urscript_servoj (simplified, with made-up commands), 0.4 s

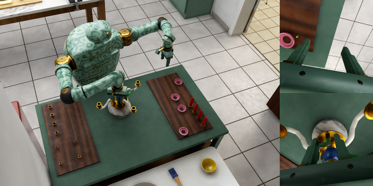R joints 118 27 -78 97 -129 136 66, 516 -104 173, 0 -1 -100, -70 -72 1, 34. L joints 114 87 -78 125 -128 135 -116, 394 398 123, 0 0 -100, -96 27 0, 70. Torso joints 177. Base. Camera 1358 -664 1509, -47 41 -78, 62 79 4
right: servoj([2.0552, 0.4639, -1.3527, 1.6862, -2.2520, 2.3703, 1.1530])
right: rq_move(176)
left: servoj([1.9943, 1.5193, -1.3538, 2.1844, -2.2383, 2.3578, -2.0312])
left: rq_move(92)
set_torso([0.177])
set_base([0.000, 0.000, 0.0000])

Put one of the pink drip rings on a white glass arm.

right: servoj([2.0538, 0.4649, -1.3530, 1.6877, -2.2517, 2.3699, 1.1537])
right: rq_move(148)
left: servoj([1.9396, 1.4653, -1.3269, 2.0110, -2.1487, 2.2568, -1.7492])
left: rq_move(83)
set_base([0.000, 0.000, 0.0002])
